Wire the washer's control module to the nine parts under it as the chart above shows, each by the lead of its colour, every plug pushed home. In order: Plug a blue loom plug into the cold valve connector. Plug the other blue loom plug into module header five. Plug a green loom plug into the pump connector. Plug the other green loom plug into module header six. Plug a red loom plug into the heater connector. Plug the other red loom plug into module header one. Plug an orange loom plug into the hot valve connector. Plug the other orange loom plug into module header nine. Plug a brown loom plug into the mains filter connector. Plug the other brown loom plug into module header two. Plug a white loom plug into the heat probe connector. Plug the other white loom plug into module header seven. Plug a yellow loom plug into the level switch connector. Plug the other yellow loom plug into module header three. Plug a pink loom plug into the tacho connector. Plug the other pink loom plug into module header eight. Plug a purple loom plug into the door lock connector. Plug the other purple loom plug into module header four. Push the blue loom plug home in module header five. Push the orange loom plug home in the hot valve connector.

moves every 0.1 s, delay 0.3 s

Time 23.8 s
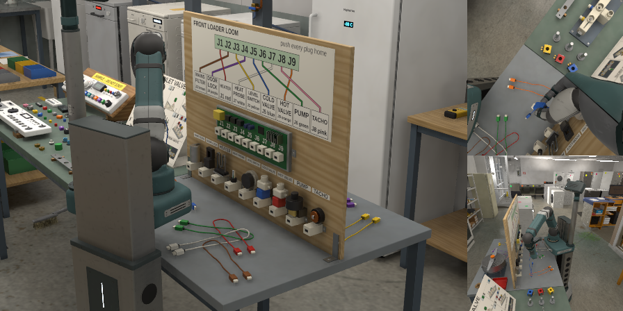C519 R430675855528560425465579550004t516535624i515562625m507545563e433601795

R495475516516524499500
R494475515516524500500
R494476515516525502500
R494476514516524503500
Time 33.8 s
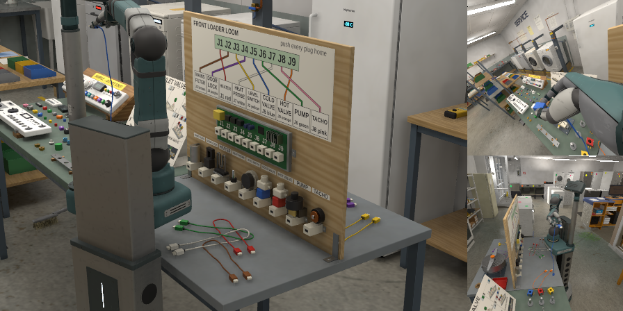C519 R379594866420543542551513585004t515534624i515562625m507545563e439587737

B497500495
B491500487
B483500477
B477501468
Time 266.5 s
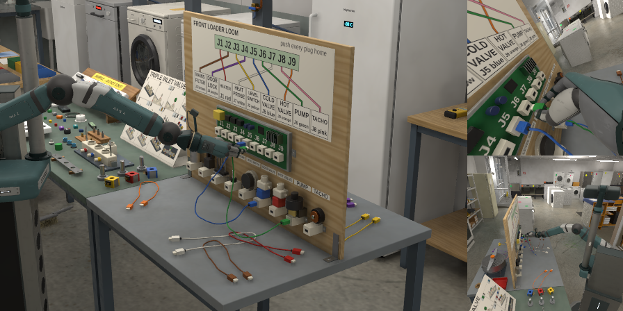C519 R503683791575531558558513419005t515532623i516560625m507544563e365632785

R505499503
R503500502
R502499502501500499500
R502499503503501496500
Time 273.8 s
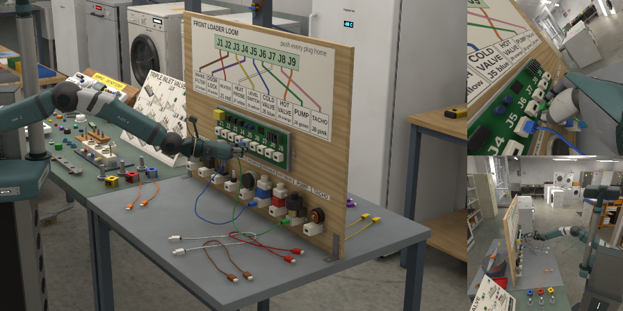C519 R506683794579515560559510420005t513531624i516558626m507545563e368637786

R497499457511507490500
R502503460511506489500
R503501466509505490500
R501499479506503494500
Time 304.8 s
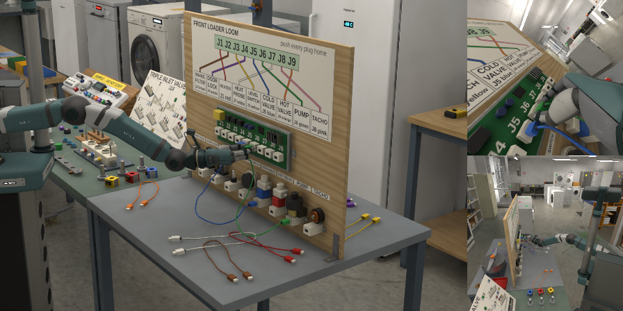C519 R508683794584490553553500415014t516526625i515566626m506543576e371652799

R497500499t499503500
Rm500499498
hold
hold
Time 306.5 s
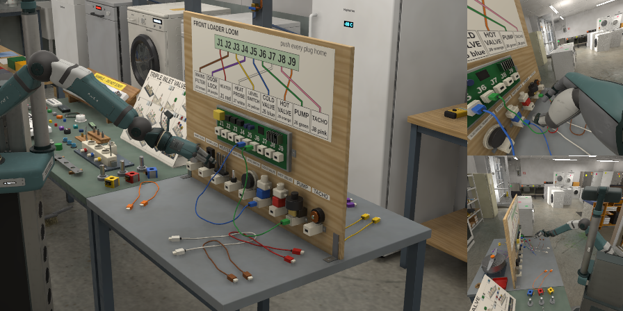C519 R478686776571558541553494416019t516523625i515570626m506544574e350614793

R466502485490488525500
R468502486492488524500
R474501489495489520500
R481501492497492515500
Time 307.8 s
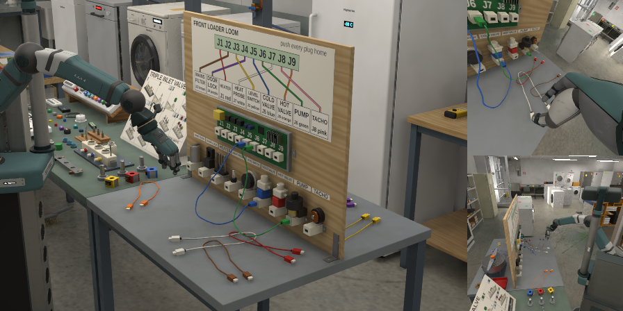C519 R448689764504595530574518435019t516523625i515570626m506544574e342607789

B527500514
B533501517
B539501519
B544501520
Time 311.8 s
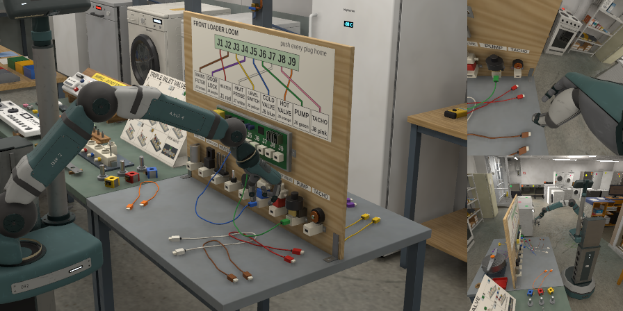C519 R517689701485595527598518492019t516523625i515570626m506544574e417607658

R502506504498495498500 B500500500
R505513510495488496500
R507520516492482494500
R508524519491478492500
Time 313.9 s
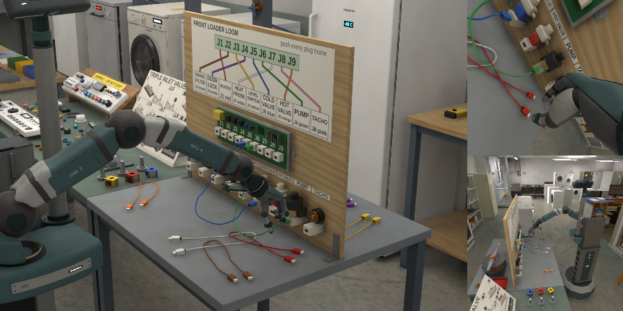C519 R529719721518597482570500571019t516523625i515570626m506544574e430629672

R513536499499500500500
R509533498
R505524498
R502515499
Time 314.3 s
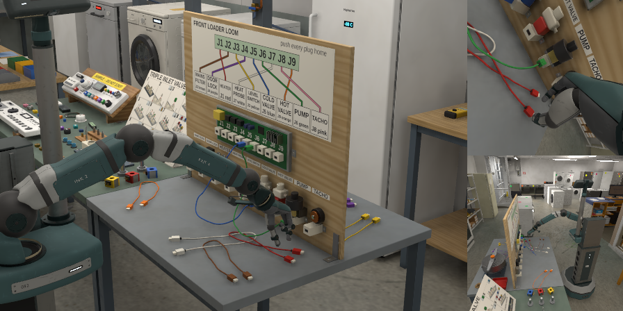C519 R534729721519597482571500571019t516523625i515570626m506544574e436640674

R500506499
R500501500
hold
hold
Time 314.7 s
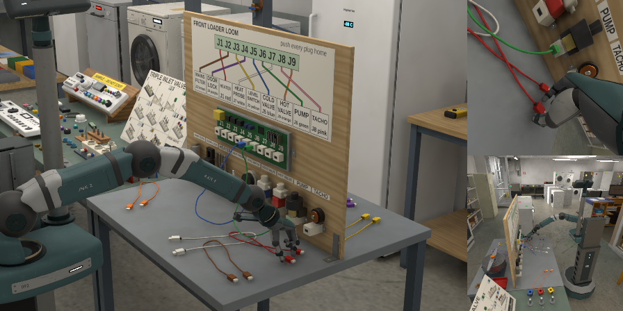C519 R537743721518596481571501571019t516523625i515570626m506544574e439650674

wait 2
Rt500506500i500494500
hold
Rt499506500i500494500
Rt499505500i500494500
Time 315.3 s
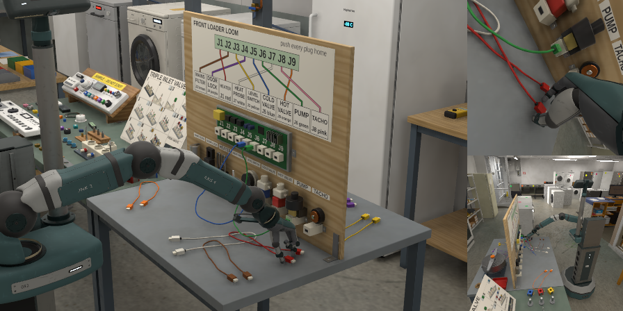C519 R537743721519596481571500571019t516523625i515570626m506544574e439650674

Rt500505500i501494500
Rt500505500i501493500
Rt500502499i500497499
Rt501506498i501494498m500500499
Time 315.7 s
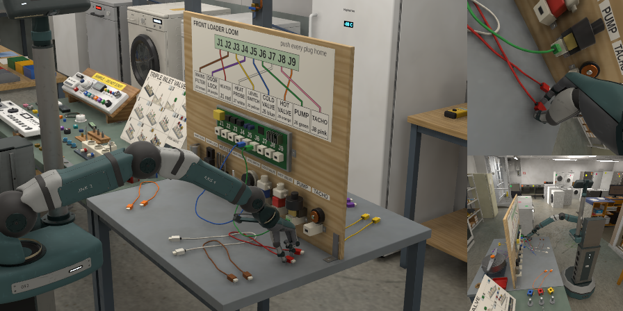C519 R537743721519596481571500571009t515530625i515563626m506543574e439650674

Rt501510497i501490497m500500497
Rt501512496i502489496
Rt501511497m500500497
Rt501512497i502489496m500500497
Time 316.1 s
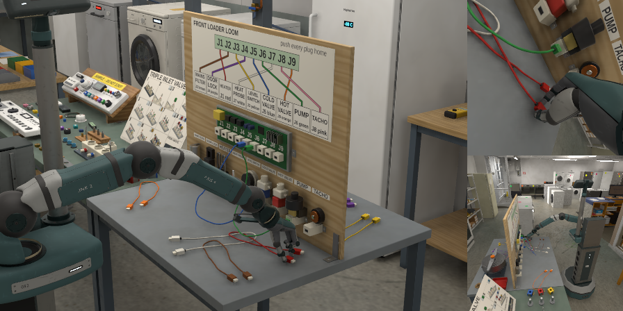C519 R537743721519596481571500571006t515531625i516560626m506543574e439650674

Rm500500497
Rm500500497
hold
R499499496501501500500t501517495i502484495m500500497
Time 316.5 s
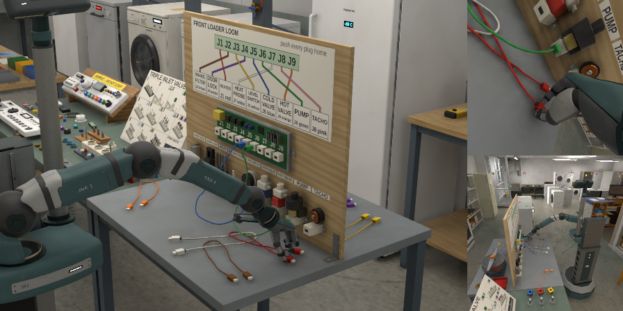C519 R537743721519596481571500571005t515532624i516560625m506544570e439650674

R499497490501502500500t502519493i503482493m500500497
R497493480500503500500i503481493m500500497
R495489469500504500500m500500497
R492483463500504499500m500501498
R490476463500504499500
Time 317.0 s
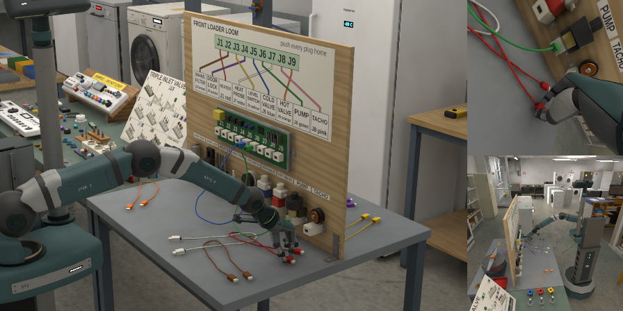C519 R537743720519596481571500570004t515532624i516560626m507544567e439648674

R488471465500504499500
R486468469501504499500
R486465472501504498500
R487462476
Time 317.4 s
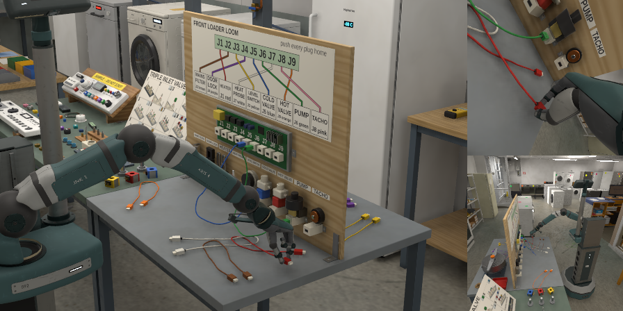C519 R534737707519596480575499566004t515533624i516560626m507544563e436635667

R489459481500502499500
R490457485500502499500
R490456488500501499500
R490456489500501499500
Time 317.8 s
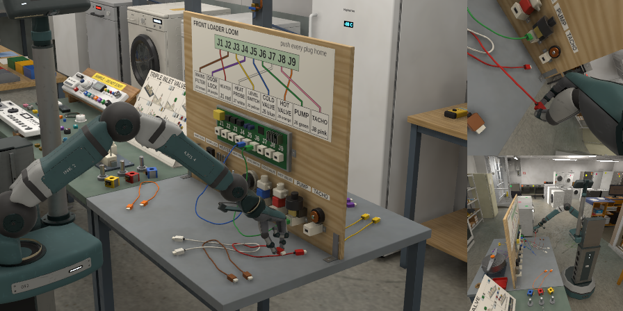C519 R527721693521596480579496561005t515533624i516560626m507545563e428619660

R490456489500501499500
R490456489500501499500
R490459489501501499500
R491464491501501499500
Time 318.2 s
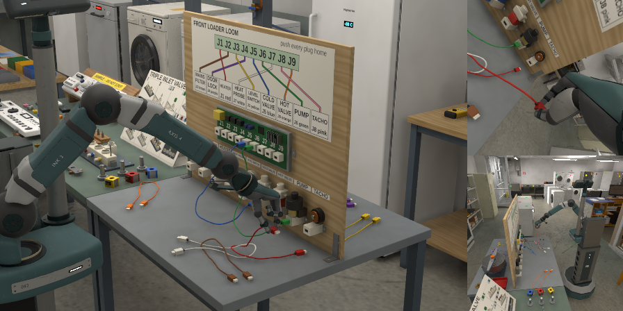C519 R523702688522595480580493560005t515533624i516560626m507545563e418607656

R495475494
R498489497500500500500
hold
hold
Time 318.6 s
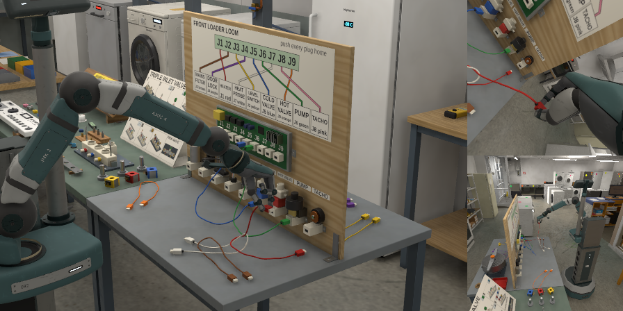C519 R519684684524595481581491558005t515533624i516560626m507545563e407599652

hold
hold
hold
hold
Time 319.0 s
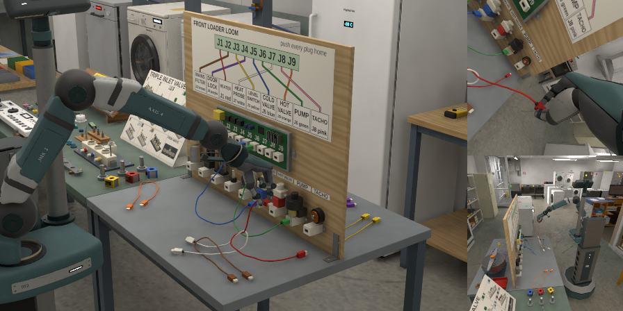C519 R518681683524595481581491558005t515533624i516560626m507545563e406598651

hold
R501487501
R502474501
R502466502
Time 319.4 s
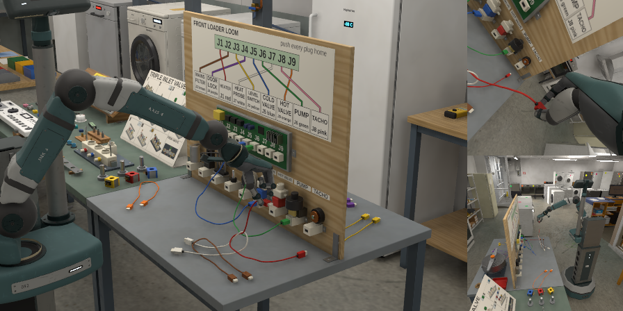C519 R518681683524595481581491558005t515533624i516560626m507545563e406598651

R503463502
R503463502
R503463502
R503462502
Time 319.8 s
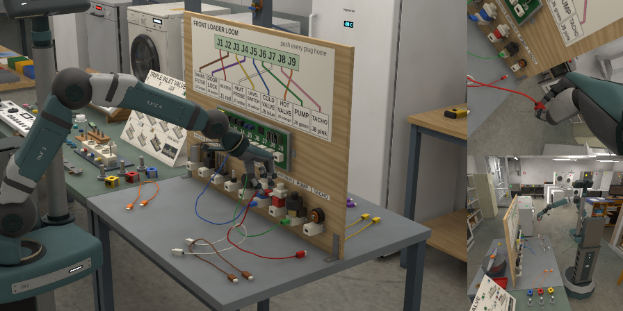C519 R519672683524595481581491558005t515533624i516560626m507545563e404597651

R503463503
R503463503
R504464502
R503467502
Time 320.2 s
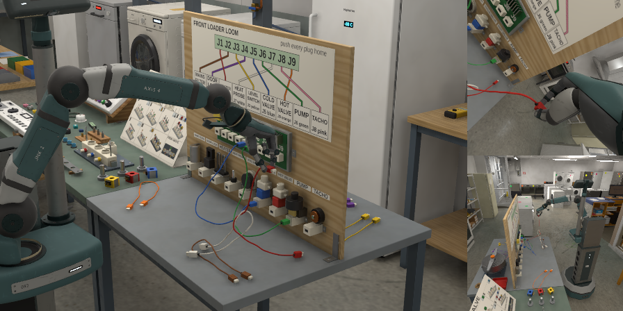C519 R520658684524595481581491558005t515533624i516560626m507545563e402596650

R503472501
R501483501
R500494500500500500500
hold
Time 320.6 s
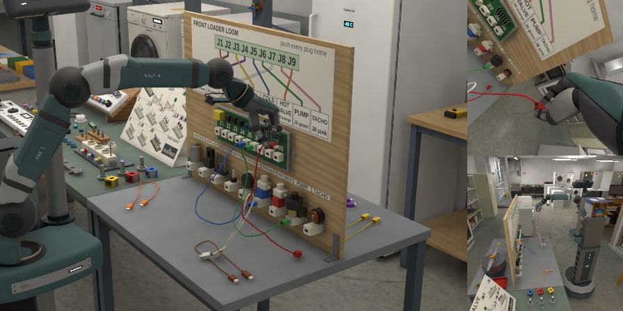C519 R522641685524595481581491558005t515533624i516560626m507545563e403597651

hold
hold
hold
hold
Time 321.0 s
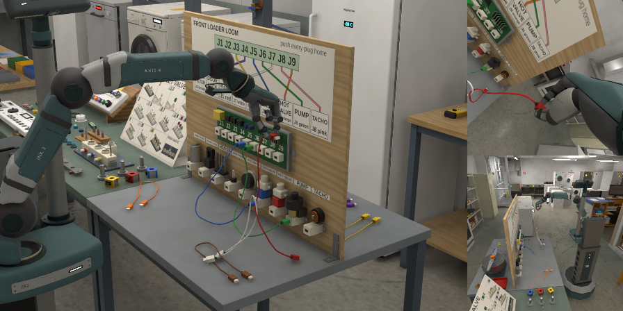C519 R522636686524595481581491558005t515533624i516560626m507545563e404597651

hold
hold
hold
hold
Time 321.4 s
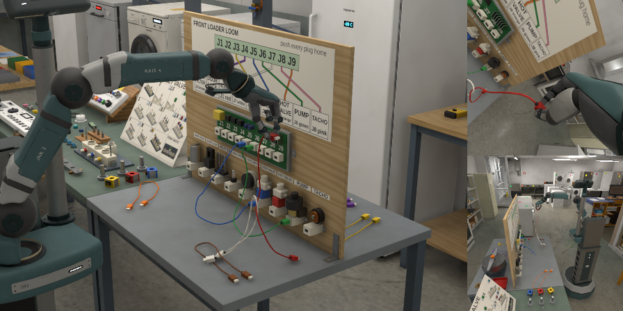C519 R522636686524595481581491558005t515533624i516560626m507545563e404597651

hold
R505489500501500498500
R510477500501500495500
R513472499502501494500
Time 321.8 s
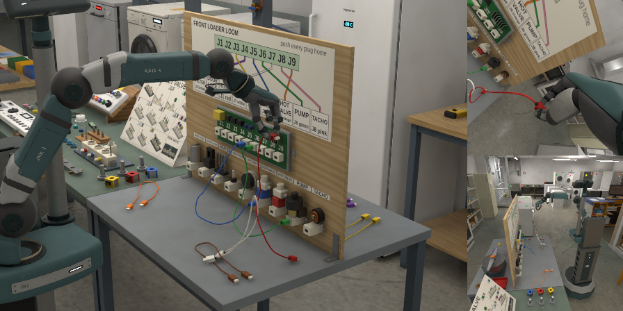C519 R522636686524595481581491558005t515533624i516560626m507545563e404597651

R514470499502501493500
R514469499502501492500
R514469499502501492500
R513469499502501491500
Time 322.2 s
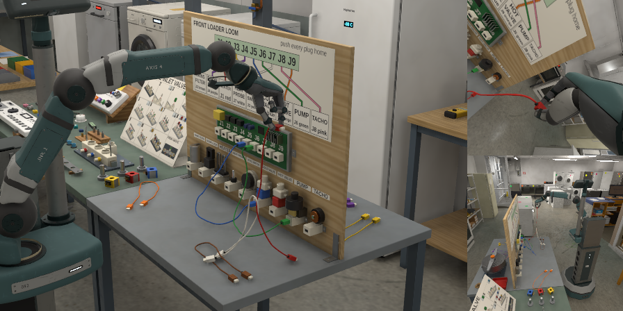C519 R526628686529594482580486558005t515533624i516560626m507545563e406598651

R513470499503501491500
R512469498503501490500
R512469498503500489500
R511470499503500489500
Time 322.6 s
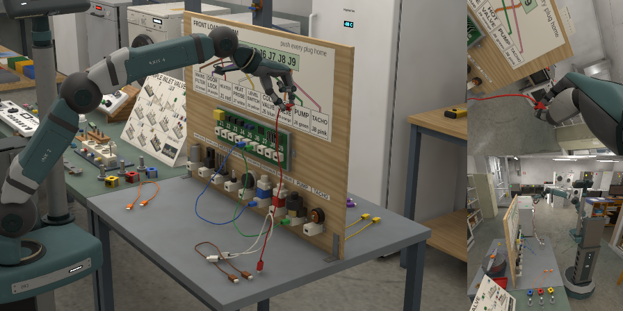C519 R533615685540590485579475556005t515533624i516560626m507545563e409600651

R511470500503500489500
R511469500503500488500
R511469499503501488500
R510471499503501488500
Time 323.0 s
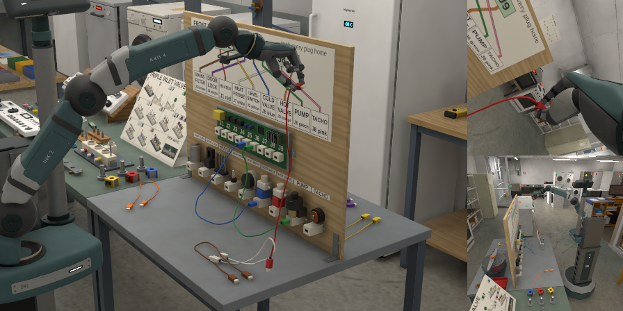C519 R538603685552585487575462555005t515533624i516560626m507545563e412602652

R509475499503500489500
R505485500
R501495500501500498500
hold
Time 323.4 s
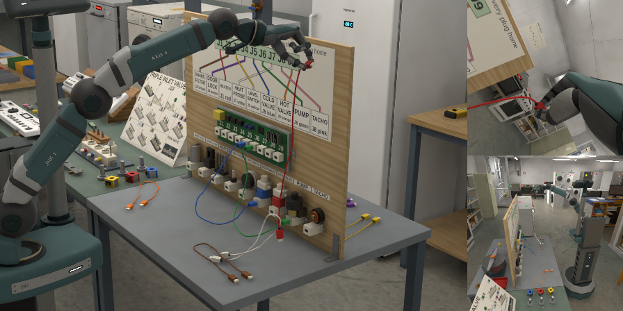C519 R543589685565575490568448552005t515533624i516560626m507545563e414604652

hold
hold
hold
hold
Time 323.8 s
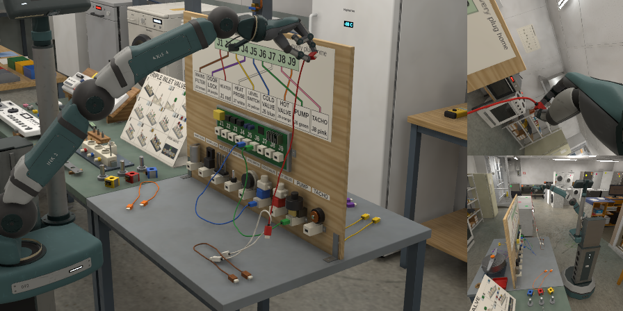C519 R545584685571570492563442551005t515533624i516560626m507545563e415604652

R500501500
hold
hold
R500499500
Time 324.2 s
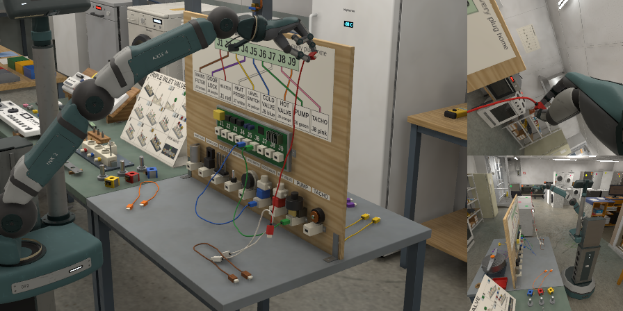C519 R545584685571570492563442551005t515533624i516560626m507545563e415604652

hold
hold
hold
hold
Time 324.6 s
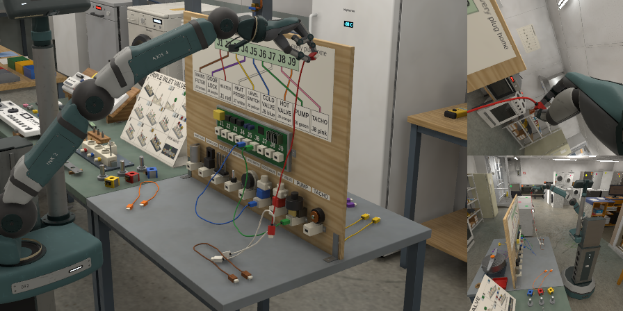C519 R545584685571570492563442551005t515533624i516560626m507545563e415605652

hold
hold
R500490506502499494500
R500480512504498487500
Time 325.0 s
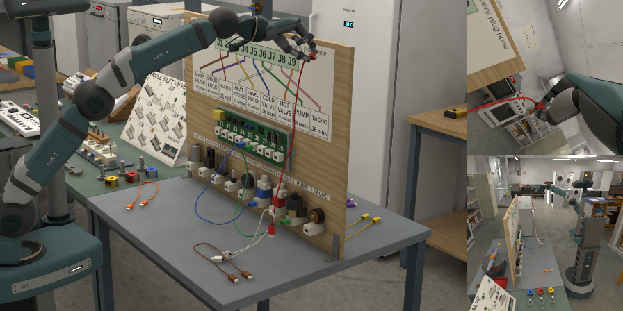C519 R545584685571570492563442551005t515533624i516560626m507545563e415605652

R499474516505498483500
R499472518505497482500
R500472518506497481500
R501473519506497481500
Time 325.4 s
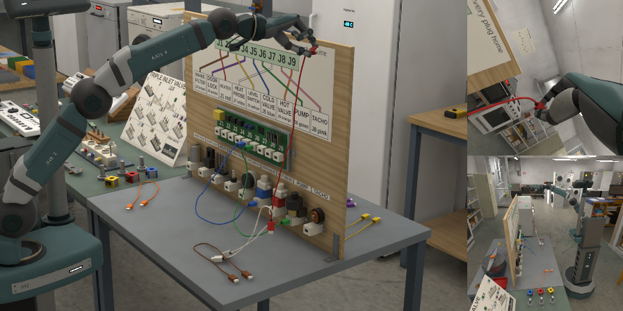C519 R546581687575566494559437550005t515533624i516560626m507545563e413603652

R500475517505498483500
R501478514505498486500
R501488509503499491500
hold
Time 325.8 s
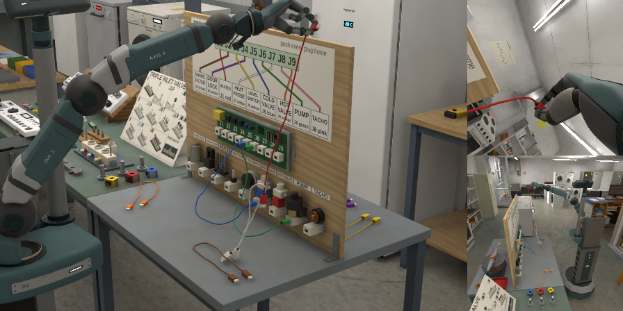C519 R547567696592540502535418546005t515533624i516560626m507545563e411602654

R499499500
hold
hold
hold
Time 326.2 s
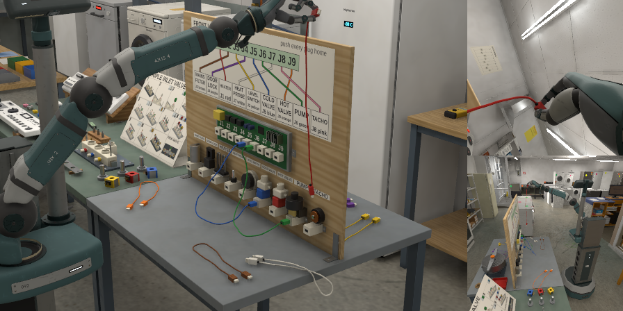C519 R547561700596527505523413543005t515533624i516560626m507545563e413604655

hold
hold
hold
hold
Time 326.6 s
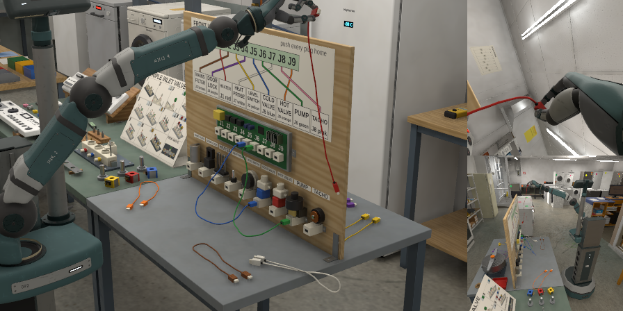C519 R547561700596527505522413543005t515533624i516560626m507545563e413604655

hold
Rt503518494i504480492m500500499
hold
hold
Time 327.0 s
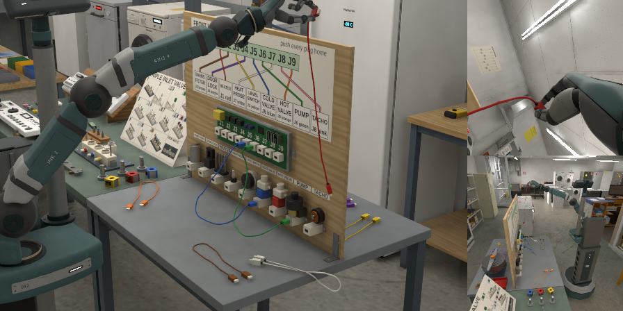C519 R547561700596527505522413543005t515533624i516560626m507545563e413604655

hold
hold
hold
hold
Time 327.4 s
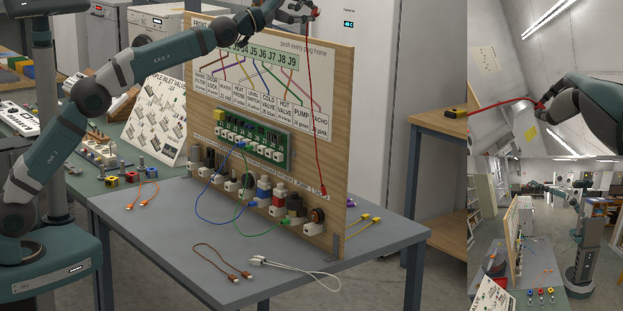C519 R547561700596527505522413543004t515533624i518559626m507545562e413604655

hold
hold
Rt504518494
hold
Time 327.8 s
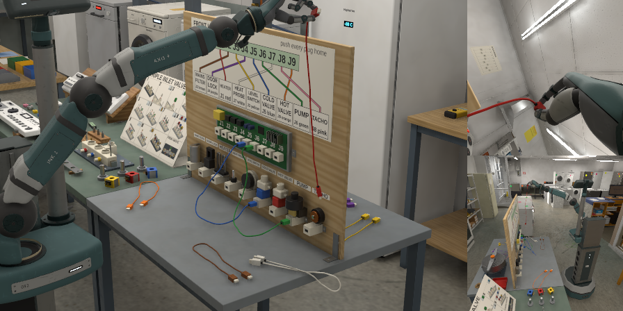C519 R547561700596527505522413543004t515533624i519559626m507545562e413604655

hold
hold
hold
hold
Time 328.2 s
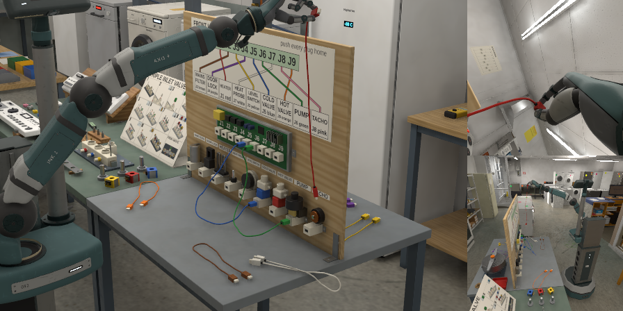C519 R547561700596527505522413543004t515533624i519559626m507545562e413604655

hold
Rt505518494
hold
hold
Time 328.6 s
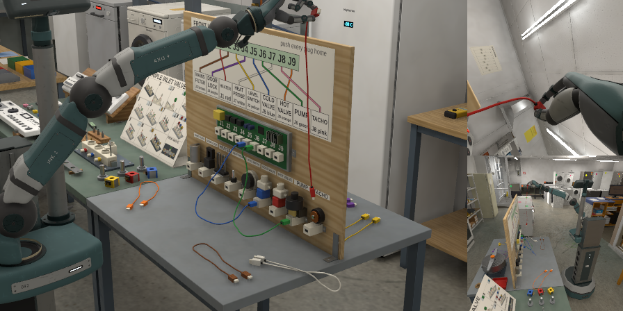C519 R547561700596527505522413543005t516533624i519559626m507545562e413604655

hold
hold
hold
hold
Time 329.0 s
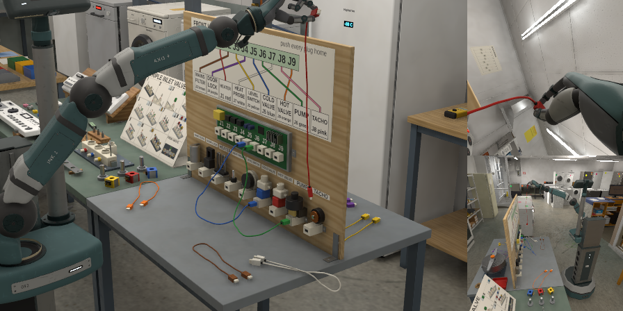C519 R547561700596527505522413543005t517532624i519559626m507545562e413604655

hold
hold
hold
hold
